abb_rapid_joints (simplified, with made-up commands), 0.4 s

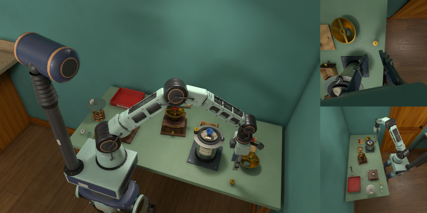R joints 57 50 -20 74 18 60 -4, 250 -563 172, 0 1 -100, -97 -24 0, 41. Torso joints 415. Base. Camera -604 -461 1274, 69 24 -68, 33 -94 1
MoveAbsJ [56.7,49.5,-20.5,73.6,18.0,60.4,-3.6], v10, fine, tool0;
g_MoveTo 41.5;
Set_torso [415.1];
Set_base [0.0,0.0,0.0];

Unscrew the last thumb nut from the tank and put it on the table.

MoveAbsJ [47.5,39.0,-24.9,80.6,17.1,64.8,12.6], v300, fine, tool0;
Set_base [-0.1,-0.1,0.0];
